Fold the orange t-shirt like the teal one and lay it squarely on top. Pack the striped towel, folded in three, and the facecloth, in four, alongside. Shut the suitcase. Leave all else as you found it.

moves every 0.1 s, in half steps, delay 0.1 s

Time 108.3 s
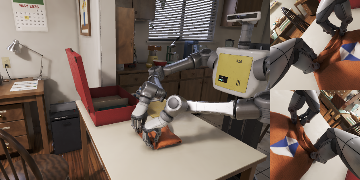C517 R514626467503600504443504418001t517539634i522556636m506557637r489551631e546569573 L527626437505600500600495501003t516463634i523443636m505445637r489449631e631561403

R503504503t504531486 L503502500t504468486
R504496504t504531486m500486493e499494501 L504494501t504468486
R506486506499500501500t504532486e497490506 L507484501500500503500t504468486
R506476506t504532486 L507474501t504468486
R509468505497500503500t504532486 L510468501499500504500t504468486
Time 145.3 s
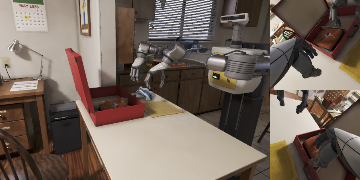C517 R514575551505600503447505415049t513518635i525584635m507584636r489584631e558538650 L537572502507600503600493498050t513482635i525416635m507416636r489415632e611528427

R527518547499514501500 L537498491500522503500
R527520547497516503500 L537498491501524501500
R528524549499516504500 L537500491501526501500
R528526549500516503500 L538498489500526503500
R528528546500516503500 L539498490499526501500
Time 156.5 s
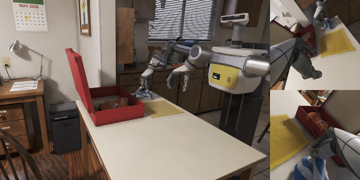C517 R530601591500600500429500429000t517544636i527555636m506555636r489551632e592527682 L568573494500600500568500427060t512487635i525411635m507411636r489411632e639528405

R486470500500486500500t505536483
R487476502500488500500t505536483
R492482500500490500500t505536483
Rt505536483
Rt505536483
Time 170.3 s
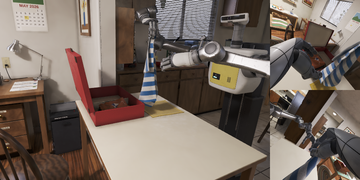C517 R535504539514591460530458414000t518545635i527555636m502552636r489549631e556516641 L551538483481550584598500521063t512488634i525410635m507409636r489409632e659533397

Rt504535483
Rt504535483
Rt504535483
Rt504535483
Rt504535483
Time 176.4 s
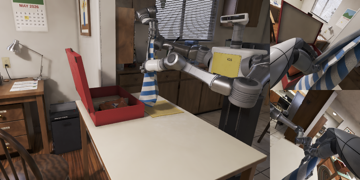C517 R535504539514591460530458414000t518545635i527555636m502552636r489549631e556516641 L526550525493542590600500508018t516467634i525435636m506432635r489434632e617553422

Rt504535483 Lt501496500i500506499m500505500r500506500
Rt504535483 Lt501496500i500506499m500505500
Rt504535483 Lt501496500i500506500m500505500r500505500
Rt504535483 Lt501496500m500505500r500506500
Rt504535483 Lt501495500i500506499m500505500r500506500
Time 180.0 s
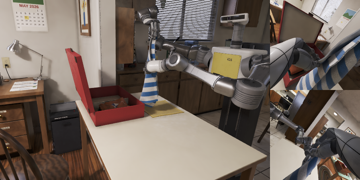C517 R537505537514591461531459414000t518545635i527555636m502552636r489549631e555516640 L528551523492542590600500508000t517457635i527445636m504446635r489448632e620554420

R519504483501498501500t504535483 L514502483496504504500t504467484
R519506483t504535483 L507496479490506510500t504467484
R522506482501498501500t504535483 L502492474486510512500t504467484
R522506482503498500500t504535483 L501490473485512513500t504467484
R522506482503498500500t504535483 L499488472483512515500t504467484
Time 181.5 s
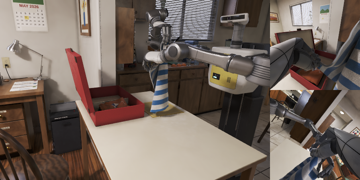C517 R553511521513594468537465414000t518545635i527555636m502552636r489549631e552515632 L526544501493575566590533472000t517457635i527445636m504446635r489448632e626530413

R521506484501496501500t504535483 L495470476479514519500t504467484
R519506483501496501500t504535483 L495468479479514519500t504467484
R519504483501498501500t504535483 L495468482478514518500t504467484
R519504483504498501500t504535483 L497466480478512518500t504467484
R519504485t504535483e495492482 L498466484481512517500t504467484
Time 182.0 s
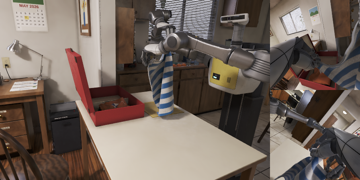C517 R557513517513595470539468414000t518545635i527555636m502552636r489549631e551514629 L524537495488585552579540454000t517457635i527445636m504446635r489448632e625526414

R518504487501498501500t504535483e497492486 L500466486481514517500t504467484
R517504488501498501500t504535483 L500468489481514517500t504468484
R514504488501498501500t504535483 L501470490479512516500t504468484
R514502488501498501500t504535483 L501470490481512515500t504468485
R512502490501498501500t504535483 L501470490483512515500t504468485
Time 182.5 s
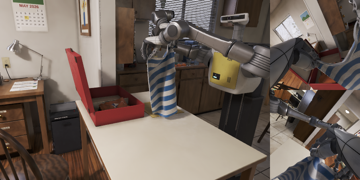C517 R561515513513595473541470414000t518545635i527555636m502552636r489549631e550513625 L523529491479590537567541438000t517457635i527445636m504446635r489448632e623522416

R513502493503498503500t504535483 L501472493483510515500t504468485
R511502494t504535483 L503472494483510515500t504468485
R511500494501498501500t504535483 L504474496483510515500t504468485
R508500494503496500500t504535483 L503476497485510513500t504468485
R508500494t504535483 L503480497486508512500t504468485
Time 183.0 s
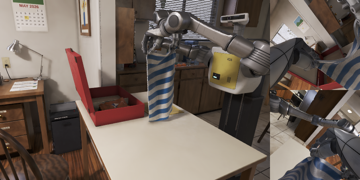C517 R563516511512596475543472414000t518545635i527555636m502552636r489549631e550512623 L522522488470592526554539426000t517457635i527445636m504447635r489448632e622518418

R507502496t504535483 L503480500488508510500t504468485
R506500497501498501500t504535483 L503480500488508510500t504468485
Rt504535483 L504482501489508509500t504468485
R504498498t504535483 L501486501492506509500t504468485
R504500498501500501500t504535483 L501490501493504507500t504468485
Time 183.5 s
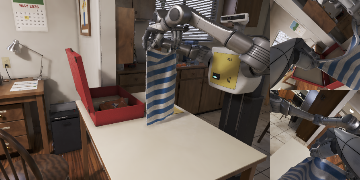C517 R564516510512596476544474414000t518545635i527555636m502552636r489549631e549512621 L522517487463591519545535418000t517457635i527445636m504447635r489448632e621515419

Rt504535483 Lt504468485
R504498501t504535483 L504496501t504468485
Rt504535483 Lt504468485
Rt504535483 Lt504468485
Rt504535483 Lt504468485
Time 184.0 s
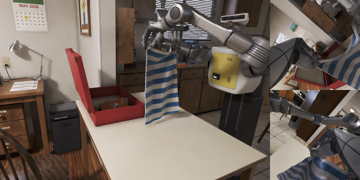C517 R564516510512597477545474414000t518545635i527555636m502552636r489549631e549511620 L522516487461591517543534417000t517457635i527445636m504447635r489448632e621514420

Rt504535483 Lt504468485
Rt504535483 L503500503t504468485
Rt504535483 Lt504468485
Rt504535483 Lt504468485
Rt504535483 Lt504468485
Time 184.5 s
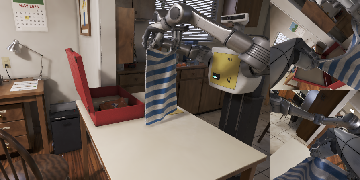C517 R564516510512597477545474414000t518545635i527555636m502552636r489549631e549511620 L522517488461591517543534417000t517457635i527445636m504447635r489448632e621515420

Rt504535483 Lt504468485
Rt504535483 Lt504468485
Rt504535483 Lt504468485
Rt504535483 Lt504468485
Rt504535483 Lt504468485
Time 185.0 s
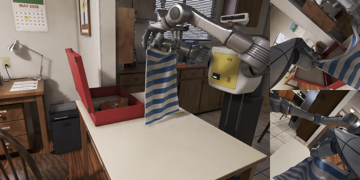C517 R564516510512597477545474414000t518545635i527555636m502552636r489549631e549511620 L522517488461591517543534417000t517457635i527445636m504447635r489448632e621515420

Rt504535483 Lt504468485
Rt504535483 Lt504468485
Rt504535483 Lt504468485
Rt504535483 Lt504468485
Rt504535483 Lt504468485
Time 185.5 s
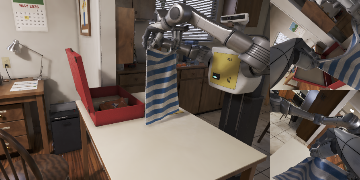C517 R564516510512597477545474414000t518545635i527555636m502552636r489549631e549511620 L522517488461591517543534417000t517457635i527445636m504447635r489448632e621515420

Rt504535483 Lt504468485
Rt504535483 Lt504468485
Rt504535483 Lt504468485
Rt504535483 Lt504468485
Rt504535483 Lt504468485
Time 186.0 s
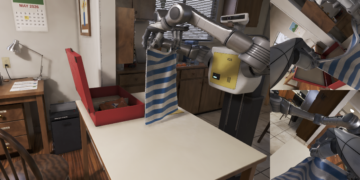C517 R564516510512597477545474414000t518545635i527555636m502552636r489549631e549511620 L522517488461591517543534417000t517457635i527445636m504447635r489448632e621515420

Rt504535483 Lt504468485
Rt504535483 Lt504468485
Rt504535483 Lt504468485
Rt504535483 Lt504468485
Rt504535483 Lt504468485
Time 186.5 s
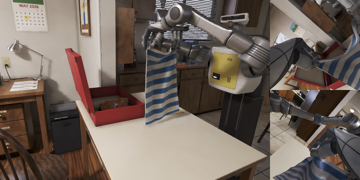C517 R564516510512597477545474414000t518545635i527555636m502552636r489549631e549511620 L522517488461591517543534417000t517457635i527445636m504447635r489448632e621515420

Rt504535483 Lt504468485
Rt504535483 Lt504468485
Rt504535483 Lt504468485
Rt504535483 Lt504468485
Rt504535483 Lt504468485
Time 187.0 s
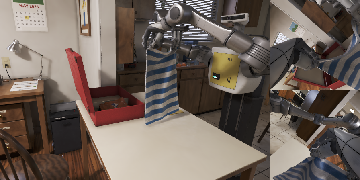C517 R564516510512597477545474414000t518545635i527555636m502552636r489549631e549511620 L522517488461591517543534417000t517457635i527445636m504447635r489448632e621515420

Rt504535483 Lt504468485
Rt504535483 Lt504468485
Rt504535483 Lt504468485
Rt504535483 Lt504468485
Rt504535483 Lt504468485
Rt504535483 Lt504468485
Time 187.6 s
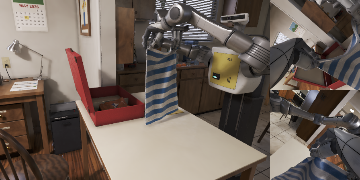C517 R564516510512597477545474414000t518545635i527555636m502552636r489549631e549511620 L522517488461591517543534417000t517457635i527445636m504447635r489448632e621515420

R506502500503500503500t504535483 L501500499497500497500t504468485
R507508496507500504500t504535483 L500502497493500496500t504468485e492486512
R508512491511500505500t504535483 L500504497489500495500t504468485
R510512490511500505500t504535483 L500506494487500493500t504468485
R511514488512500508500t504535483 L500510492487500493500t504468485
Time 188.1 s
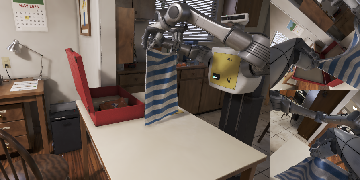C517 R565518509510598482545479413000t518545635i527555636m502552636r489549631e549510618 L521518487464592513544529415000t517457635i527445636m504447635r489449632e620512421

R512516487512500508500t504535483 L501512490484500493500t504468485
R512520484514500508500t504535483 L501514490484500493500t504468485
R514520483514500508500t504535483 L504514490484500493500t504468485
R514522480514500508500t504535483 L504516487483500492500t504468485
R514524480513500507500t504535483 L505518486483500492500t504468485
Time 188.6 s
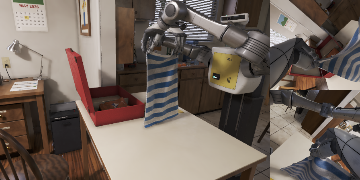C517 R567523506503600494546493411000t518545635i527555636m502553636r489549631e549506611 L521521484470595501546515412000t517457635i527445636m504447635r489449632e618509424

R516528477510500507500t504535483e499492466 L508520486486500492500t504468485
R516532477507500504500t504535483 L509524484487500493500t504468485
R518534473504500504500t504535483 L514528480t504468485
R519538468503500503500t504535483 L515530476500500500500t504468485
R523540464503500503500t504535483 L518534470504500501500t504468485
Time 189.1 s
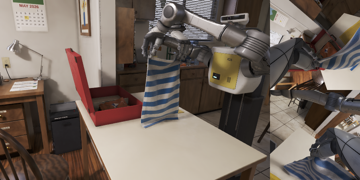C517 R570532500499600503546503411000t518545635i527555636m502553636r489549631e549505602 L523528479476597489546501411000t517457635i527445636m504447635r489449632e618509424

R524542463506500503500t504535483 L522540465506500503500t504468485
R523544461506500503500t504535483 L523546461506500503500t504468485
R524546460504500504500t504535483 L526548458506500503500t504468485e539532462
R526548458503500503500t504535483 L526550455506500503500t504468485
R527548457503500503500t504535483 L527552454t504468485
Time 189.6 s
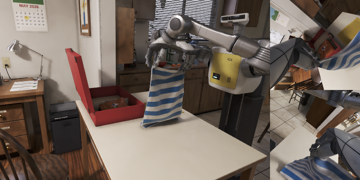C517 R576544489496600508546508411000t518545635i527555636m502553636r489549631e548508591 L528540469474596494546507412000t517457635i527445636m504447635r489449632e627517415

R524550457504500504500t504535483e504514446 L528554453504500501500t504468485
R524548457504500504500t504535483e507512446 L528554453506500503500t504468485
R526546458503500503500t504535483e507516449 L528552453506500503500t504468485
R524546460503500503500t504535483 L527550454506500503500t504468485
R522544463t504535483 L524548457t504468485
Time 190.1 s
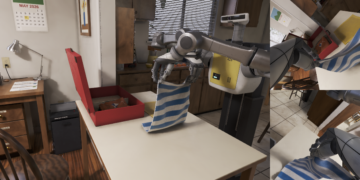C517 R582557477494599512546513412000t518545635i527555636m502553636r489549631e549511577 L535554456472596498546512412000t517457635i527445636m504447635r489449632e639526405

R522544463t504535483 L524548460501500501500t504468485
R523542464500500500500t504535483 L523546461501500501500t504468485
R524542463501500501500t504535483 L523546461t504468485
R523540461t504535483 L524544460t504468485
R522540463t504535483 L524542460501500501500t504468485
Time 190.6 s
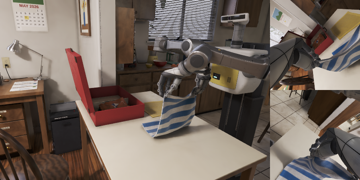C517 R588569466493599514545516412000t518545635i527555636m502553636r489549631e552517564 L541567444470595501546515412000t517456635i527445636m504447635r489449632e649534400

R522540465t504535483 L522540460t504468485e525516491
R522540465501500501500t504535483 L522542463t504468485
R522538465t504535483e521516454 L522540463500500500500t504468485
R520536467t504535483 L523540464t504468485
R519536468t504535483 L522536465501500501500t504468485
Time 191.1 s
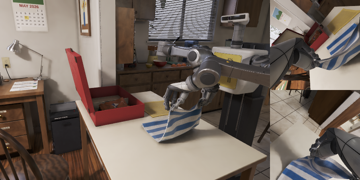C517 R593580456492598516545517413000t518545635i527555636m502553636r489549631e556523553 L547579433470595502546516413000t517456635i527445636m504447635r489449632e657538398

R520536470499500501500t504535483 L519536468t504468485
R519534471t504535483 L519536468t504468485
R518532473t504535483 L519534468t504468485
R516530474t504535483 L518532473t504468485
R516528474t504535483 L516532474t504468485
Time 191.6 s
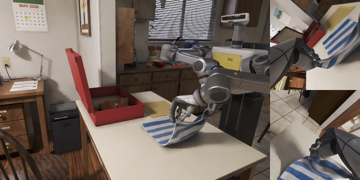C517 R598590447492598516545518413000t518545635i527555636m502553636r489549631e561529544 L552590423469595503546518413000t517456635i527445636m504447635r489449632e663543396

R515528476t504535483 L516530474t504468485
R514526477t504535483 L515526476t504468485
R514524480t504535483 L515526478t504468485
R514522483t504535483 L512524481t504468485e500506500
R508516488t504535483 L510516487t504468485e497502500
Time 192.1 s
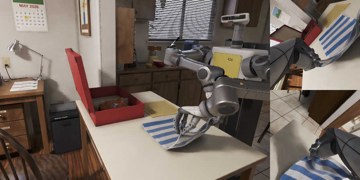C517 R601598440492598516545518413000t518545635i527555636m502553636r489549631e566534537 L556598416469595503546518413000t517456635i527445636m504447635r489449632e667546396

Rt504535483 Lt504468485e496508502
Rt504535483 Lt504468485
Rt504535483 Lt504468485
Rt504535483 Lt504468485
Rt504535483 Lt504468485
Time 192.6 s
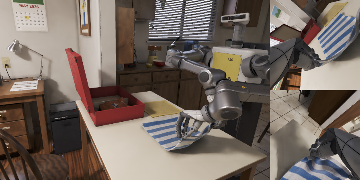C517 R602600438492598515545517413000t518545635i527555636m502553636r489549631e568535535 L557600414469595503546517413000t517456635i527445636m504447635r489449632e667547396

Rt504535483 Lt504468485
Rt504535483 L500496503t504468485
R500496506t504535483 L499496504t504468485
Rt504535483 Lt504468485
Rt504535483 Lt504468485
Rt504535483 Lt504468485
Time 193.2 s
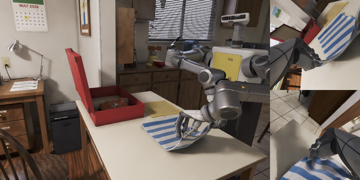C517 R602600438492599515545517412000t518545635i527555636m502553636r489549631e568535535 L556600414469595503546517413000t517456635i527445636m504447635r489449632e667547396

Rt504535483 Lt504468485
R503500500499500499500t504535483 L504498498t504468485
R507500498496500499500t504535483 L507500493t504468485
R510500496494500497500t504535483 L510500487t504468485
R511500494493500496500t504535483 L509500484t504468485
R513500493491500495500t504535483 L511502483t504468485
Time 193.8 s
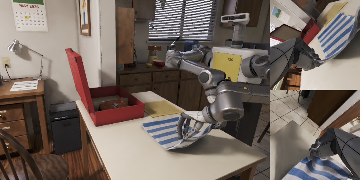C517 R603601437493599512545514412000t518545635i527555636m502553636r489549631e567536536 L557601412469595503546518413000t517456635i527445636m504447635r489449632e668547396

R514502491489500495500t504535483 L512504481t504468485
R514502488489500495500t504535483 L514504480t504468485
R514502488490498496500t504535483 L512502478t504468485
R515502487489500495500t504535483e504516496 L512502478t504468485
R517504485489500495500t504535483e506516494 L514502480t504468485
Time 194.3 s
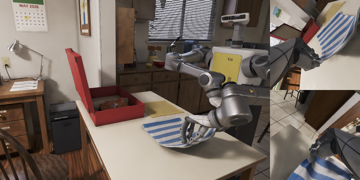C517 R607602433498600503546504411000t518545635i527555636m502553636r489549631e567540536 L560602406469595503546518413000t517456635i527445636m504447635r489449632e670548396

R515504484489500495500t504535483 L514502477t504468485e500500500
R517504483489500495500t504535483 L514504477t504468485e497500500
R517504483487500493500t504535483 L512504478t504468485
R515506481489500495500t504535483 L514504480t504468485
R515504481489500495500t504535483 L514502480t504468485
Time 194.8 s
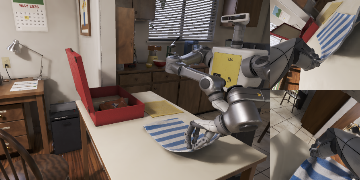C517 R611603427504600493546492412000t518545635i527555636m502553636r489549631e568545536 L563604399469595503546518413000t517456635i527445636m504447635r489449632e671547395

R515504481489500495500t504535483 L514502480t504468485
R515504481491500495500t504535483e514516488 L511502483t504468485
R514504483491500495500t504535483e512504487 L509500484t504468485
R512504484491500497500t504535483e511498488 L508500486t504468485
R511502486491500497500t504535483e511498488 L508500488t504468485
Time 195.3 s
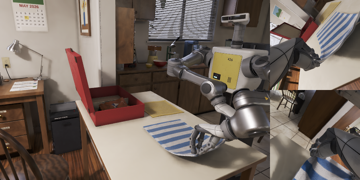C517 R614605421508598485545483413000t518545635i527555636m502553636r489549631e571549534 L566605394469595503546518413000t517456635i527445636m504447635r489449632e672548395

R508500491t504535483e510498490 L506500494t504468485
Rt504535483 Lt504468485
Rt504535483 Lt504468485
Rt504535483 Lt504468485
Rt504535483 Lt504468485
Rt504535483 Lt504468485
Rt504535483 Lt504468485
Rt504535483 Lt504468485
Rt504535483 Lt504468485
R500496508499500499500t504535483 L500494506499500499500t504468485
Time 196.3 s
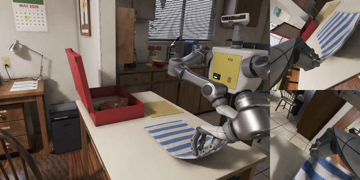C517 R616605419509598482545480413000t518545635i527555636m502553636r489549631e572549532 L567605392469595503546517413000t517456635i527445636m504447635r489449632e672548395

R498496514t504535483 L495490514496500499500t504468485
R493494521499500499500t504535483 L488488524494500497500t504468485
R491494524497500500500t504535483 L487486529493500496500t504468485
R489494526496500499500t504535483 L485486530491500495500t504468485
R491496527t504535483 L485488530490500496500t504468485
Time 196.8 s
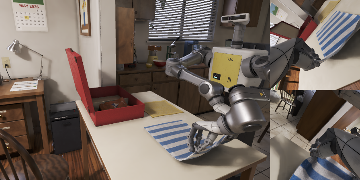C517 R614605422510598480545478413000t518545635i527555636m502553636r489549631e569549536 L564603397472596499546512412000t517456635i527445636m504447635r489449632e671547395

R488496527499500499500t504535483 L485488533490500496500t504468485
R488496527499500499500t504535483 L485490536490500496500t504468485e479488502
R488496530496500499500t504535483 L481490537489500495500t504468485
R488498533t504535483 L481492537489500495500t504468485
R485500533497500497500t504535483 L481494540489500495500t504468485
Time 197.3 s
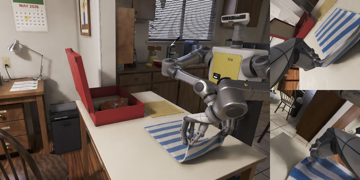C517 R610604429511597477544475414000t518545635i527555636m502553636r489549631e563551543 L560601405476597489546501411000t517457635i527445636m504447635r489449632e667543395

R487498531497500497500t504535483 L481494540489500495500t504468485
R487498531497498497500t504535483 L483498541489500495500t504468485
R485500533496498499500t504535483 L483498541489500495500t504468485
R487504534494500497500t504535483 L481502543489500495500t504468485
R488508536t504535483 L481504543489500495500t504468485
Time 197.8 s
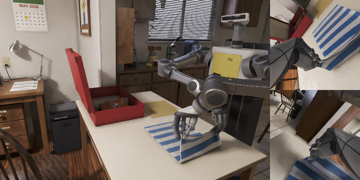C517 R606604437513596474545471415000t518545635i527555636m502553636r489549631e558554552 L555601414482596479546490412000t517457635i527445636m504447635r489449632e661543397

R487512534494500497500t504535483 L481510543487500493500t504468485
R488516533494500497500t504535483 L481514543487500493500t504468485
R488518533494500497500t504535483 L480518544489502495500t504468485i493521491e455506515
R490518534496500496500t504535483 L484520543489502495500t504468485
R488520533496500496500t504535483 L486520541489500495500t504468484
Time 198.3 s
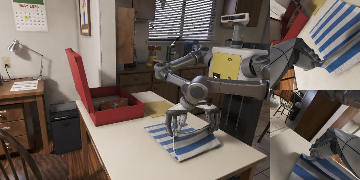C517 R603608445515594469543466417000t518545635i527555636m502553636r489549631e554561563 L550605425487594469545478413000t517457635i526446636m504447635r489449632e651544400

R491520530494500497500t504535483 L485522539490500496500t504467484
R491518527t504535483 L484520534490500496500t504467484
R492518526496498499500t504535483 L487522531490500496500t504467484
R491520524t504535483 L488522530491500497500t504467484
R494520524497500497500t504535483 L491522527491500497500t504467484
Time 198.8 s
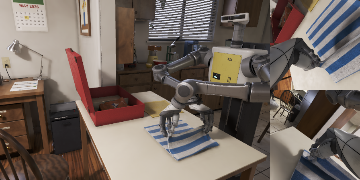C517 R600614452517592466543461418000t518545635i527555636m502553636r489549631e553567572 L546611433492591460544468416000t517457635i526446636m504447635r489449632e642547404

R493518521t504535483 L491522527493500496500t504467484
R495518520499500499500t504535483 L492524526493500496500t504467484
R495520517499500499500t504535483 L492524523494500497500t504467484
R495520517t504535483 L492524520494500497500t504467484
R496518516497500500500t504535483 L495522517494500497500t504467484
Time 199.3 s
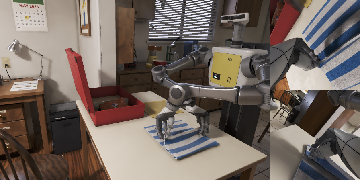C517 R598619457519591464542460419000t518545635i527555636m502553636r489549631e553570577 L543618439495589455543461418000t517457635i526446636m504447635r489449632e635550408

R496516516496500499500t504535483 L495522517494500497500t504467484
R497512511t504535483 L496516513t504467484
Rt504535483 L497506509497500500500t504467484
Rt504535483 Lt504467484
R503498503t504535483 Lt504467484
